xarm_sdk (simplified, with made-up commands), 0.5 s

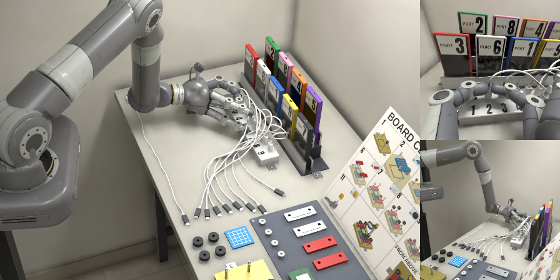R 585 477 64, 97 15 -17, 15 -99 1, 3, tips 0 -15 158, 30 125 156, 0 11 159, -30 125 156. Base. Camera 361 -1024 1251, 7 74 -67, 100 -9 1
arm.set_servo_cartesian([584.7, 476.6, 64.4, 175.2, -80.0, 13.4])
arm.set_gripper_position(19)
arm.move_thumb(0.0, -15.3, 157.5)
arm.move_index(30.3, 125.2, 156.2)
arm.move_middle(0.0, 11.3, 159.2)
arm.move_ring(-30.3, 125.2, 156.4)
base.move(0.0, 0.0, 0.0)

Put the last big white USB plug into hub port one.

arm.set_servo_cartesian([582.5, 477.2, 67.0, 174.6, -79.9, 14.0])
arm.set_gripper_position(89)
arm.move_thumb(0.0, -21.0, 158.1)
arm.move_index(30.3, 124.7, 156.7)
arm.move_middle(0.0, 18.4, 160.5)
arm.move_ring(-30.3, 124.7, 156.9)
